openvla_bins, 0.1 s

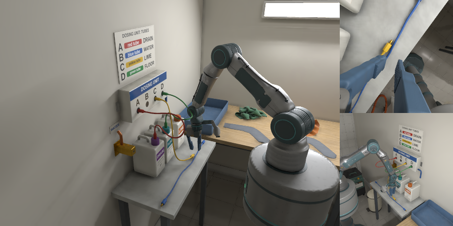R 169 210 1477, 9 91 40, 98 -2 -19, 26. Base. Camera 1712, -1 -90 -43

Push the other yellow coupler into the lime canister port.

125 130 131 131 138 133 59 128 128 128
